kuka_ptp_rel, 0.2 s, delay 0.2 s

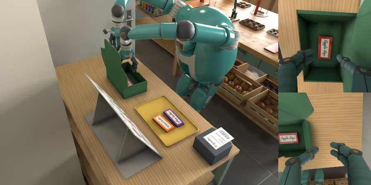R joints 119 63 -94 93 -75 79 -38, 541 -189 147, 12 -1 -99, 0 -100 1, 29, tips 0 -24 145, 12 22 147, -12 22 147. L joints 125 29 -107 65 -57 75 53, 558 4 105, 1 1 -100, 100 1 1, 63, tips 0 41 145, 12 -39 147, -12 -39 147. Torso joints 455. Base. Camera 1040 992 888, -38 -66 -65, -87 48 2

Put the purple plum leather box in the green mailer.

R: PTP_REL {A1 -0.03, A2 0.20, A3 0.01, A4 0.12, A5 0.00, A6 -0.05, A7 -0.07}
R: GRIP(29.6)
L: PTP_REL {A1 0.59, A2 7.93, A3 -0.96, A4 8.49, A5 -1.74, A6 -1.37, A7 0.03}
L: GRIP(63.7)
